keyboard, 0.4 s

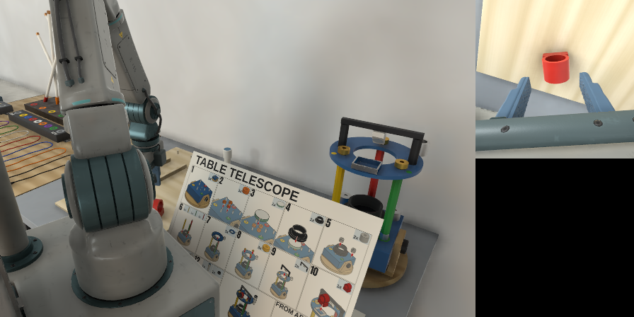R -228 517 840, 0 100 0, 20 0 98, 61. Base. Camera 619, 0 45 89, 100 -1 0

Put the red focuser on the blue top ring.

> d1 f27 w1
